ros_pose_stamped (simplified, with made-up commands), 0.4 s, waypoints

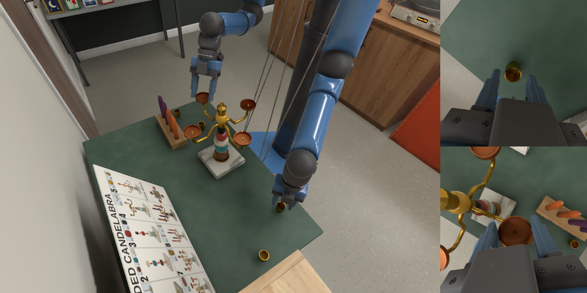R 496 42 1003, 36 30 -88, 64 -77 0, 54. L 421 447 803, 0 0 -100, 64 -77 1, 43. Base. Camera 783 640 1519, -33 -55 -77, -86 51 0
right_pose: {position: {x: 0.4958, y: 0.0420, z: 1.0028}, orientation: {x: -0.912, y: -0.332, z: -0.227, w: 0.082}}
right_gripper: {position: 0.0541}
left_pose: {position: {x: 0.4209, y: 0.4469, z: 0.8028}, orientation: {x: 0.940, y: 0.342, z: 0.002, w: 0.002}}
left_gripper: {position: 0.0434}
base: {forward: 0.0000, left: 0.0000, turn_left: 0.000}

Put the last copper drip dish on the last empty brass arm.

right_pose: {position: {x: 0.4964, y: 0.0423, z: 0.9946}, orientation: {x: -0.912, y: -0.332, z: -0.227, w: 0.082}}
right_gripper: {position: 0.0442}
left_pose: {position: {x: 0.4209, y: 0.4469, z: 0.8028}, orientation: {x: 0.940, y: 0.342, z: 0.002, w: 0.003}}
base: {forward: 0.0000, left: 0.0001, turn_left: 0.000}
